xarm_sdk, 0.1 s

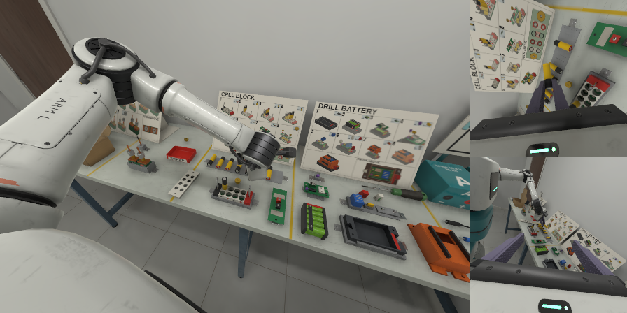R 309 -356 339, 44 87 -21, 89 -38 26, 128. L 551 195 136, 61 34 -72, -54 -49 -69, 20. Base. Head 27 40. Camera 146 39 515, 68 35 -64, 46 -89 0
right.set_servo_cartesian([309.2, -355.8, 339.0, 129.0, -70.4, 116.0])
right.set_gripper_position(850)
left.set_servo_cartesian([550.8, 194.8, 135.6, -136.3, -6.7, -53.9])
left.set_gripper_position(131)
base.move(0.0, 0.0, 0.0)
head.move(27.1, 39.9)

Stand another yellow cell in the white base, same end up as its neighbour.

right.set_servo_cartesian([309.2, -356.0, 339.0, 129.0, -70.4, 116.0])
left.set_servo_cartesian([521.5, 206.5, 143.5, -134.6, 8.5, -63.5])
left.set_gripper_position(0)
head.move(27.0, 39.9)
